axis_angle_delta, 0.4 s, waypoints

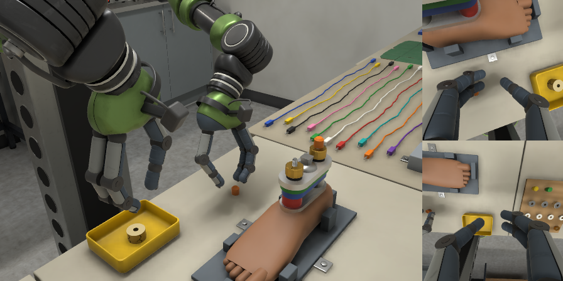R 528 -265 192, 0 0 -100, 15 -99 0, 28, tips 0 -23 146, 12 22 147, -12 23 146. L 484 -35 74, 31 -19 -93, -37 -93 6, 25, tips 0 22 146, 12 -20 147, -12 -21 147. Base. Camera 865 -500 464, -60 65 -47, 75 66 -4

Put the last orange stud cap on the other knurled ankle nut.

right position: 0.0 0.0 0.0; gripper: 2.8; thumb: 0.0 0.0 -0.1; index: 0.0 0.0 0.0; middle: 0.0 -0.1 0.0
left position: -2.2 3.9 0.3; rotation: 0.48 0.78 0.41 23.5; gripper: 2.6; thumb: 0.0 0.0 0.0; index: 0.0 0.0 0.0; middle: 0.0 0.0 0.0
base: 0.0 0.0 0.0
